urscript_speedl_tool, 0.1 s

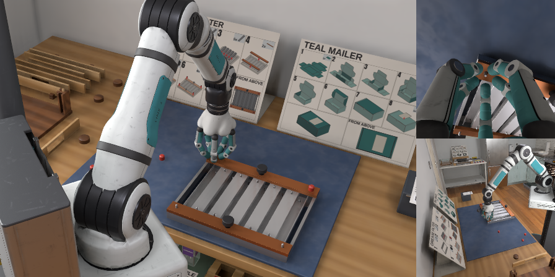R 58 970 1250, 0 100 0, 50 0 -87, 26, tips 0 -21 147, 20 -7 147, 12 17 147, -12 17 147, -20 -7 147. Base. Camera 1833, 2 59 81, 100 -4 0

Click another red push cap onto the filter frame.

speedl(in_tool([0.000, 0.000, 0.020, 0.00, 0.00, 0.00]), a=5)
rq_move(213)
set_thumb([0.000, 0.000, 0.000])
set_index([0.000, 0.000, 0.000])
set_middle([0.000, 0.000, 0.000])
set_ring([0.000, 0.000, 0.000])
set_little([0.000, 0.000, 0.000])
set_base([0.000, 0.000, 0.00])
